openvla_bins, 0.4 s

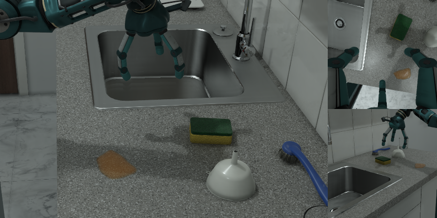R -21 -99 1218, 14 81 57, -15 59 -80, 120, tips 0 -70 154, 58 34 154, -58 34 154. Camera 705, 5 -86 -51

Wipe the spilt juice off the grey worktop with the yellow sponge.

149 137 127 143 179 151 187 128 133 128 128 127 127 128 127 127
